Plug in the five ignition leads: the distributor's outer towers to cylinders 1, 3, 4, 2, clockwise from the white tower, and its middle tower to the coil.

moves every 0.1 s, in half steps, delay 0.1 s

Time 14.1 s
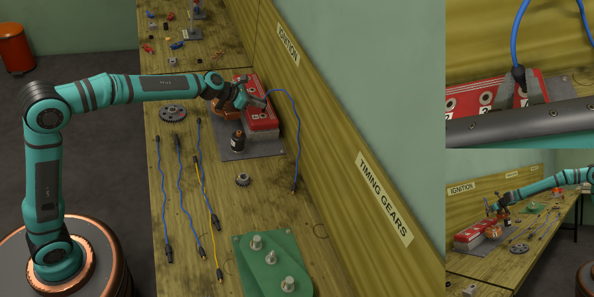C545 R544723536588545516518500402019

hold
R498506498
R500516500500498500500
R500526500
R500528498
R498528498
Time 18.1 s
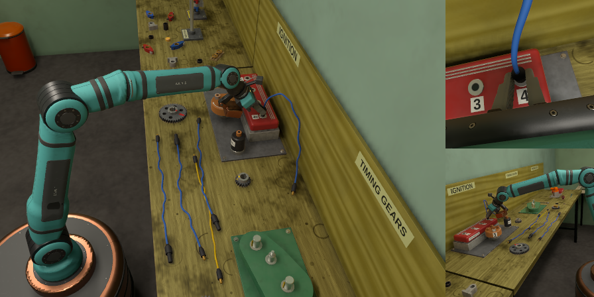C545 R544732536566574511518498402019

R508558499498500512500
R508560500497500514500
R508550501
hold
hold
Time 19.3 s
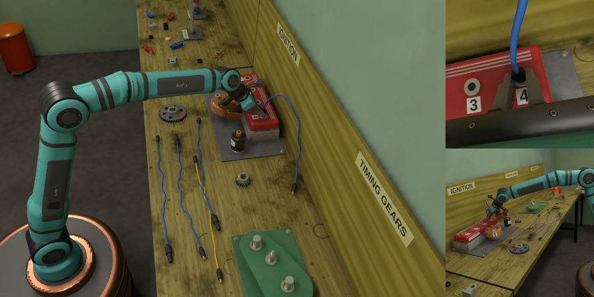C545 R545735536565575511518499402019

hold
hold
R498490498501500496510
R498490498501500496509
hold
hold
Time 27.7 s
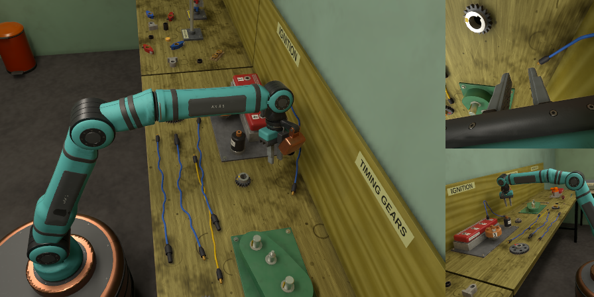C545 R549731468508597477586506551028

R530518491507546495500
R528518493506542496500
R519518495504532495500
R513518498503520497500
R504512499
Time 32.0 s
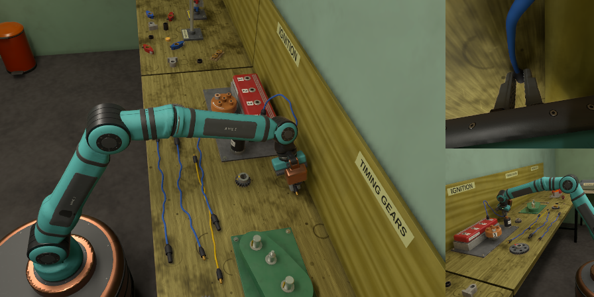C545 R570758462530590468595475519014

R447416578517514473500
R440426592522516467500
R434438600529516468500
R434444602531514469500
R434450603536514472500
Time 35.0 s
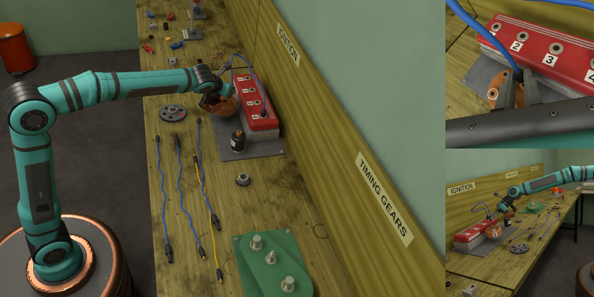C545 R514725558550564559577499436014

hold
hold
R499496496
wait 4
R499510498
R499522498
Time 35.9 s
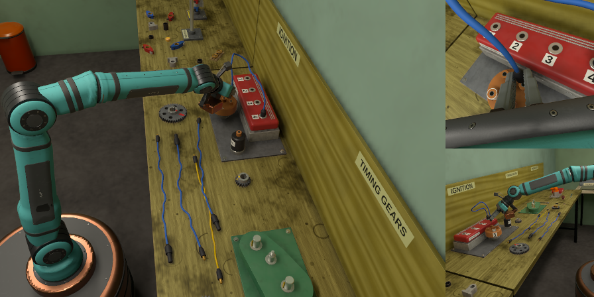C545 R514725558550564559577499436014

R499532498
R497528500
R496520498
R496510498
R497504497
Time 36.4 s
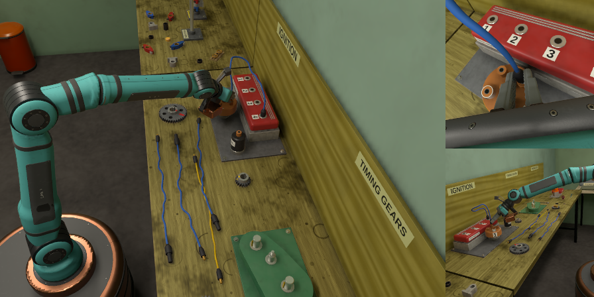C545 R514731558550564559577499436014

R500504497
R503504500
R503506503
R501504502498500501500
R500506500
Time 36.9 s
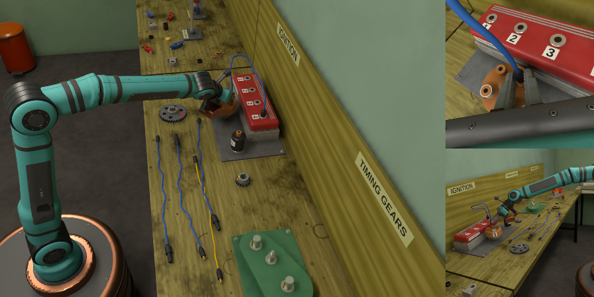C545 R514731558550564559577499436014

hold
R500506500
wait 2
R501514502497500503500
R501526502
R501526502
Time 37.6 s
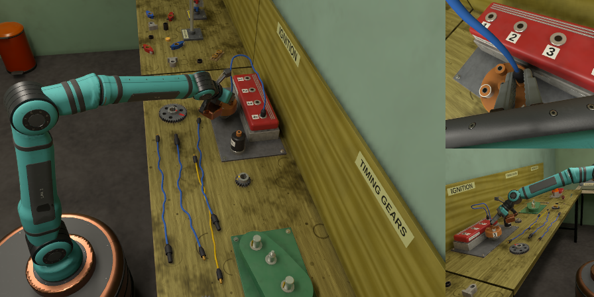C545 R514732558549564558577499436014

R501524502
hold
hold
hold
R500504500498500501500
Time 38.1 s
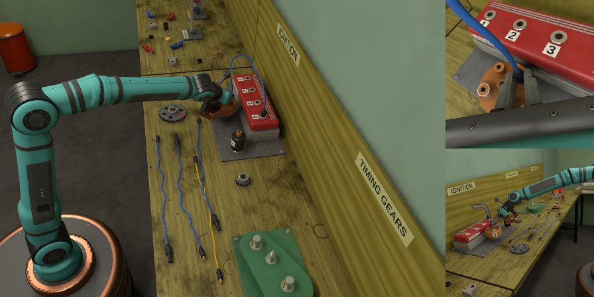C545 R514734558550564558577499436014

R500494500500500500500
R499492498
hold
R499492498502500499500
hold
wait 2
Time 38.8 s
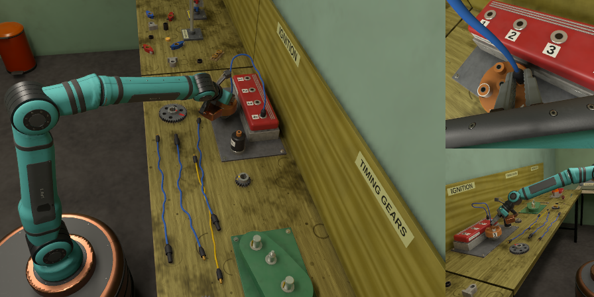C545 R514734558549565558577499436014

R499492498502500499510
R499492498502500499509
hold
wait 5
R496496495
R486490483495496504500
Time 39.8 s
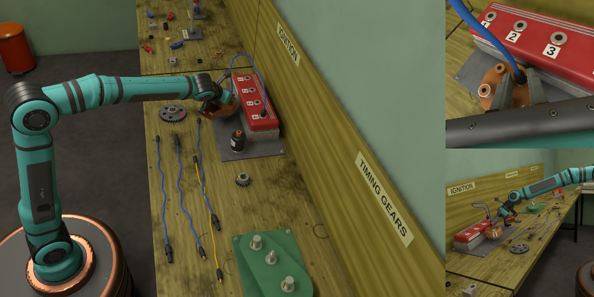C545 R514733558550564559577499436023

R470484467491492508500
R453476443485486513500
R440472422480482516500
R437472405473478518500
R438476394468476521500
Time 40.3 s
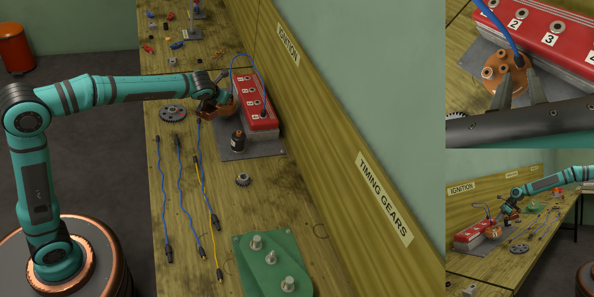C545 R507730550541571557581499441023

R446482392466476521500
R452488389463474520500
R460494389464474518500
R465498390462474518500
R473500391463474515500
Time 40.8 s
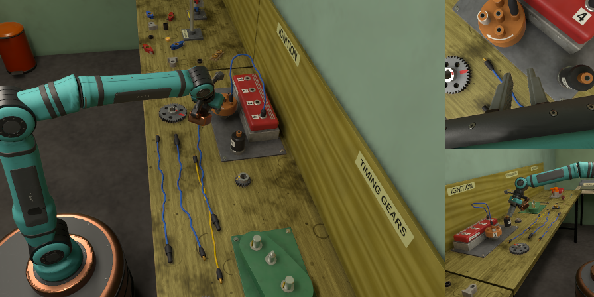C545 R496727527521588543591499458023

R480504391461474515500
R486508390460474513500
R491512389460474513500
R493512390460476512500
R497514389459476508500
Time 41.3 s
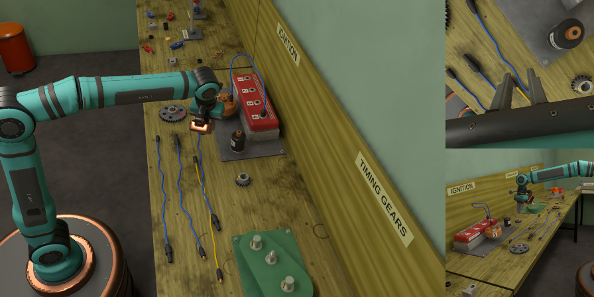C545 R492728504505598519597500476023

R500516392458474507500
R504516392458474505500
R506516390460474503500
R506516391458474502500
R506516392458474498500
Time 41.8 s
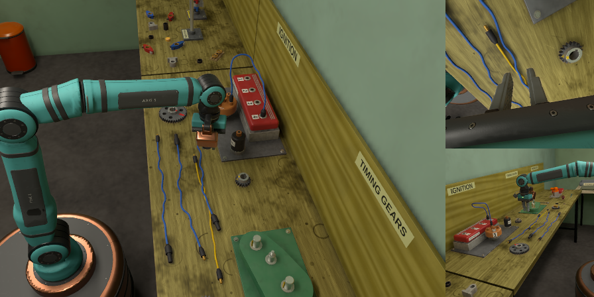C545 R492732481499600490600500494023

R506516392458474497500
R509514392458474495500
R509514392458474495500
R511516393458474494500
R511518394461474493500
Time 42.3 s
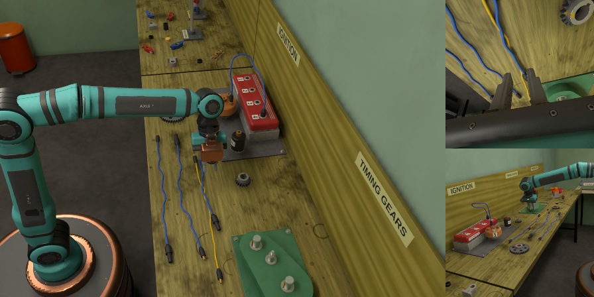C545 R494735458505592462599500514023

R511520394461474489500
R510526398462474488500
R509538409466476489500
R507550427472480490500
R506554456481488494500
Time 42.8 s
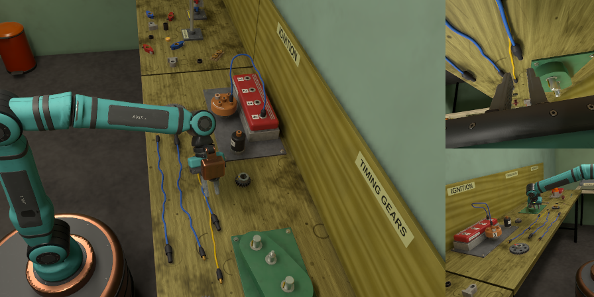C545 R496740436520578440595500532023

R503548480
R500530494
R498516499
R498502499
hold
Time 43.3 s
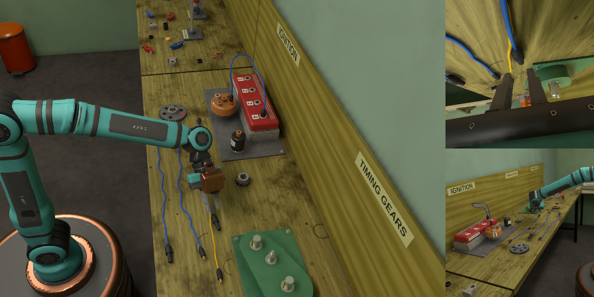C545 R497750430525572435593501537023

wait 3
R497498501
hold
hold
R500504500499500504511
R502510501496498509500
R505520498494498515500
R504526495493498519500
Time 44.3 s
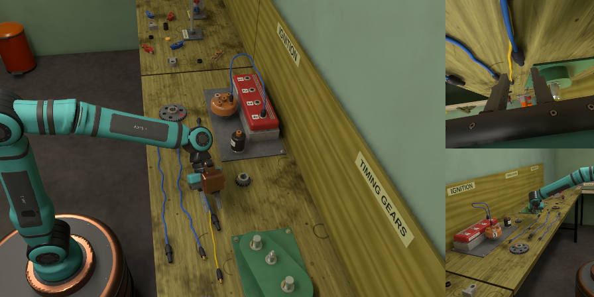C545 R497751430524572435593502537034

R503532493494500515500
R501534492495500511500
R499532491
R499526491
R500516494
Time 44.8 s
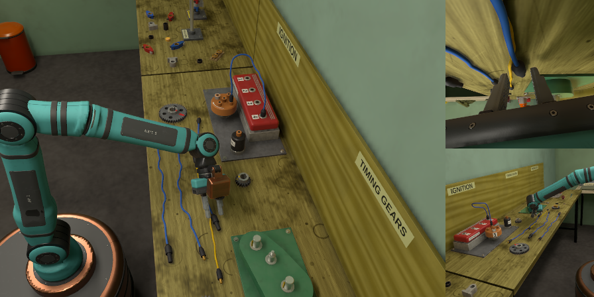C545 R498757429517571432592513537034

hold
R498500499
hold
hold
R499498497500500500465
R499500497
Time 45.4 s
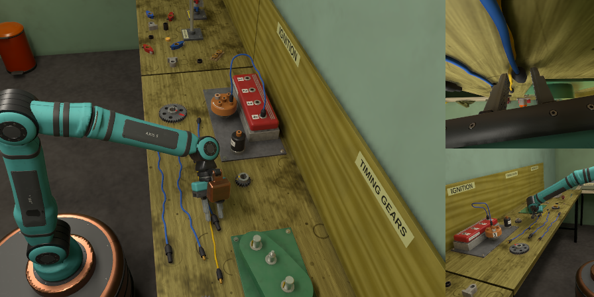C545 R498760428517571432592513537034

hold
hold
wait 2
R500480500502500496500
R501456503504502491500
R501424513508504480500
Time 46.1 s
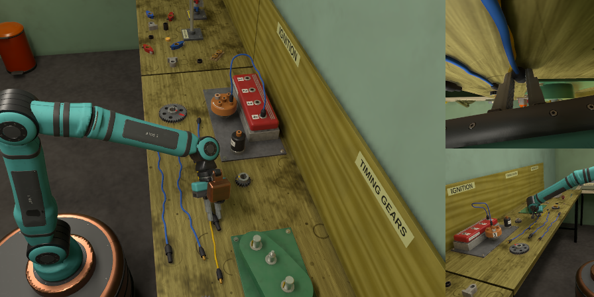C545 R498760428517571432592513537019

R502406527511504472500
R505400547515506463500
R508406563518506460500
R508418576522508459500
R507428581524506462500
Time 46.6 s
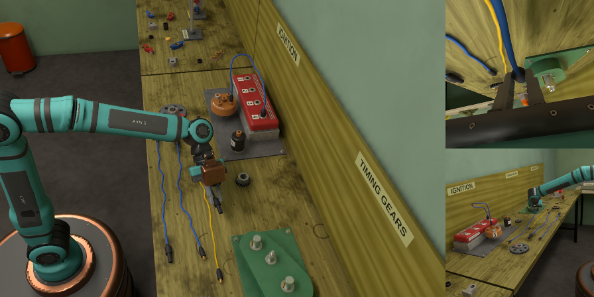C545 R499742435530572437594491534019

R508436586528506463500
R508442589529506463500
R506448592532508466500
R506452593533508466500
R507456595535508470500
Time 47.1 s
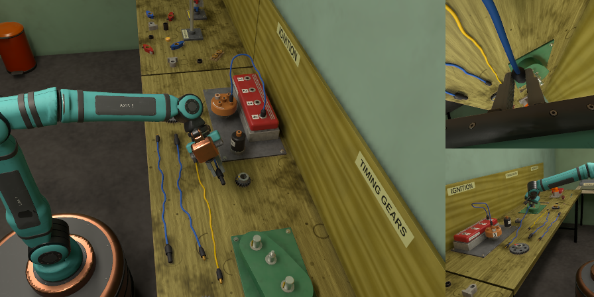C545 R501728453547572449588459524019

R508460598537508472500
R507460599540508475500
R507460598542508476500
R508462599542506478500
R511464599543506480500
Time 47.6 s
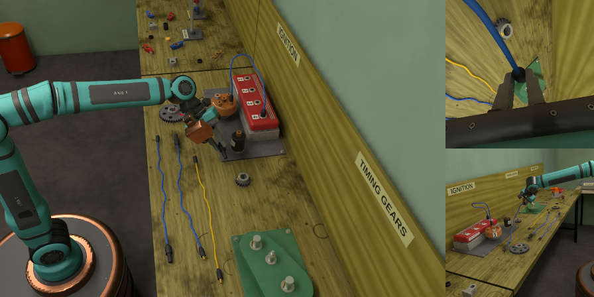C545 R503719475559573466578438504019

R514466598544508483500
R516468597545508486500
R519470596545508491500
R523474595546508493500
R527476596547508495500
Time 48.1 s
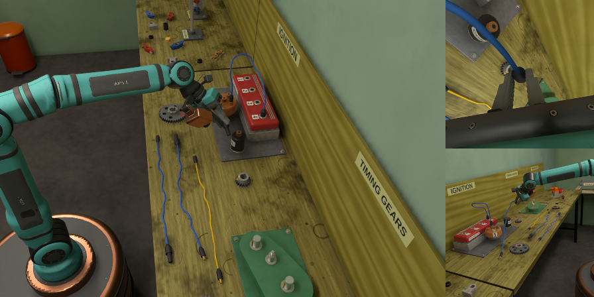C545 R506713496567573485570432477019

R530480596547508498500
R534484595547506501500
R537486592548508502500
R542490590548508507500
R546494590546508509500
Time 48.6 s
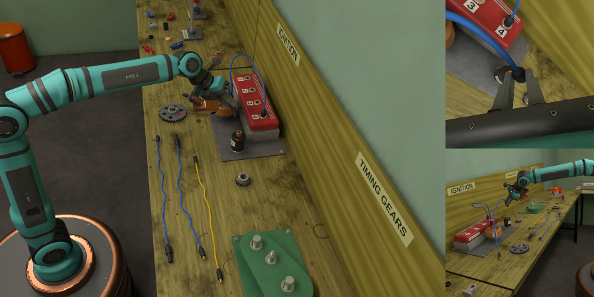C545 R513709517567574507567444451019

R553500588544508513500
R558504588544508514500
R559508587543508517500
R561510588542508520500
R562516588540508522500
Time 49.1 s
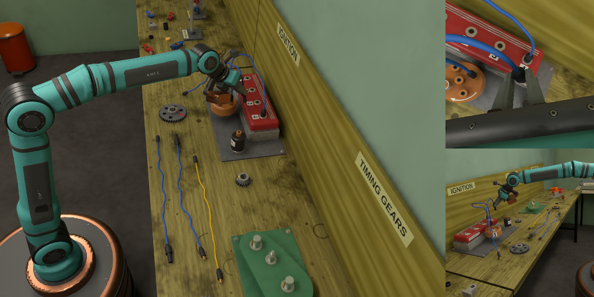C545 R523709535562574525567467433019

R562524586536508523500
R556542572529506518500
R546552557521504513500
R532554536
R520544523
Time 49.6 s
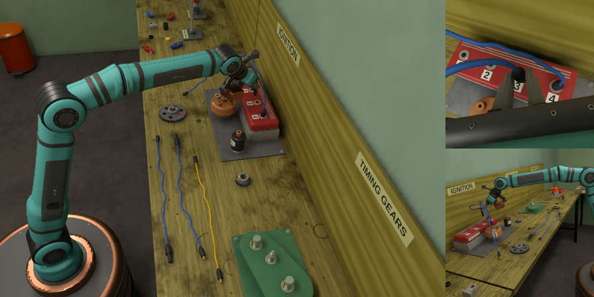C545 R537716555552575542565497424019

R509526511502500501500
R503510503
R500500497
hold
hold
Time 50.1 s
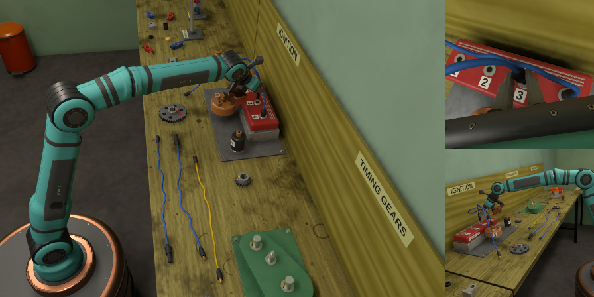C545 R540723558551574543565500424019

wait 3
R498496496
hold
hold
R498504496
R498512496503500500500
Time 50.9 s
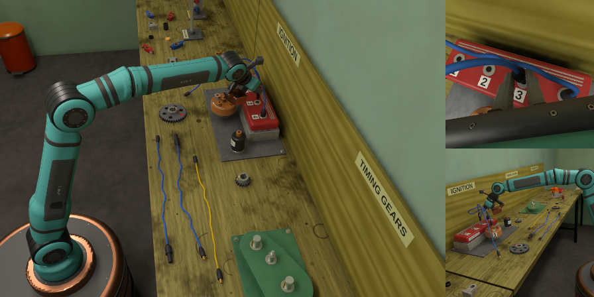C545 R540723557551575543565500424019

R498522496
R498526496
R498528499
R498528499
R498528499499500502500
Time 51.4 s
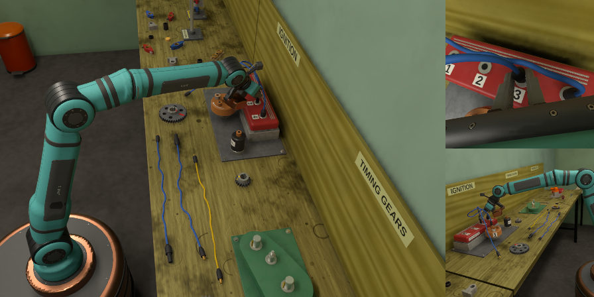C545 R540728557551574544565501424019

R501526498497500503500
R501522498
hold
hold
hold
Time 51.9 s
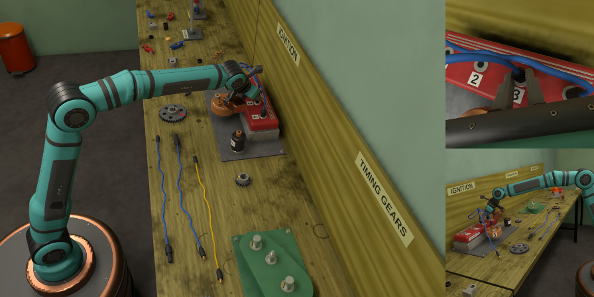C545 R541732557550574544565501424019

R500518500497500503500
R502528501496502505500
R502538501495502506500
R504546501494500508500
R506556502492500509500
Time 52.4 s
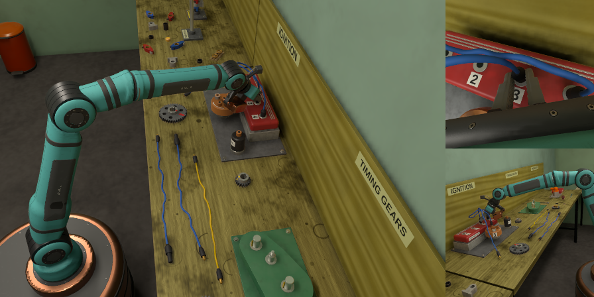C545 R541732557551574543564500423019

R505558504491500511500
R505548504
hold
hold
hold
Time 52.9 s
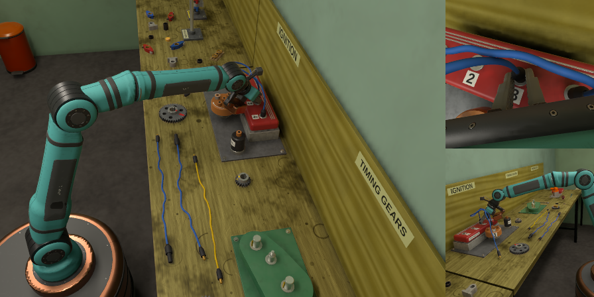C545 R541735557550576542564500424019

R503530503498500506500
R500514500500500503500
R498502499503500500500
R497490497503500497500
R497488497
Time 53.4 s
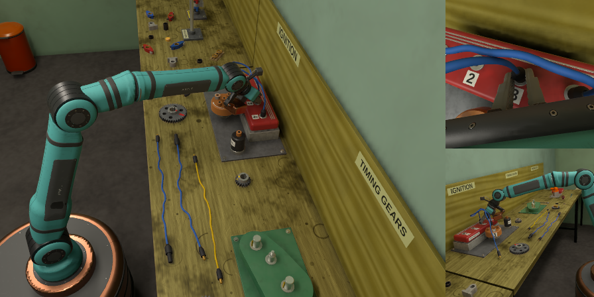C545 R541735557550575543565500424019

hold
hold
R497488497503500497510
R497488497503500497509
hold
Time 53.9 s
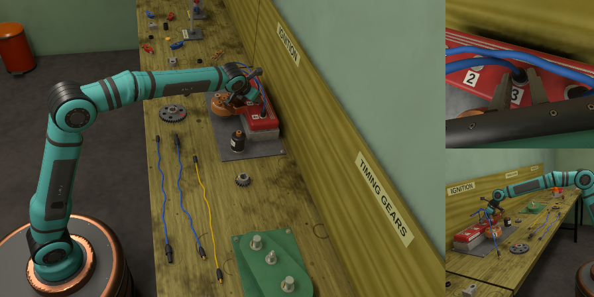C545 R541734557551575543565500424029

hold
hold
hold
R494492492498498499500
R480488483496492499500
R464480472491482495500
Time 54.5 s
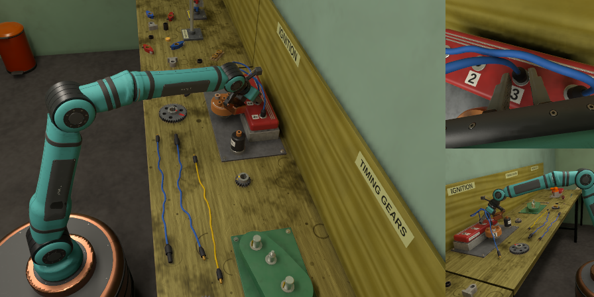C545 R540734557551574544565500424028

R446472461485472493500
R435466459483466489500
R431466462480462489500
R432468472479460489500
R435470483479460489500
